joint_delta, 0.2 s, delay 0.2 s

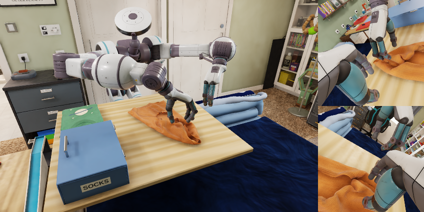R joints -39 140 78 81 123 -58 -40, 860 -119 941, 1 0 -100, 30 95 0, 50, tips 21 23 153, 30 93 154, 6 93 155. L joints 131 38 -82 87 97 -59 -4, 869 45 993, 5 -8 -100, -59 80 -9, 45, tips 21 -25 153, 30 -91 154, 6 -91 154. Torso joints 269. Base. Camera 1467 -596 1407, -76 46 -46, 53 85 -2

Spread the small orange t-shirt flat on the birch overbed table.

R496505504496505493483501t500499500i500500500m500500500 L495500506495513495475501t501500500i499500501m500499500 B500500500
